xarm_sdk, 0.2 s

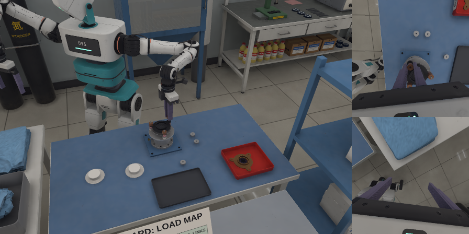R 395 -321 226, 0 0 -100, 0 -100 0, 128. L 234 515 151, 0 0 -100, 66 75 0, 21. Base. Camera 1271 948 1068, -72 -27 -63, -35 94 0
right.set_servo_cartesian([395.0, -321.3, 226.4, -180.0, 0.0, 0.0])
right.set_gripper_position(850)
left.set_servo_cartesian([233.8, 515.5, 151.1, -180.0, 0.1, 138.6])
left.set_gripper_position(137)
base.move(0.0, 0.0, 0.0)

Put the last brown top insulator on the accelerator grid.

left.set_servo_cartesian([233.8, 515.5, 146.1, -180.0, 0.1, 138.6])
left.set_gripper_position(0)
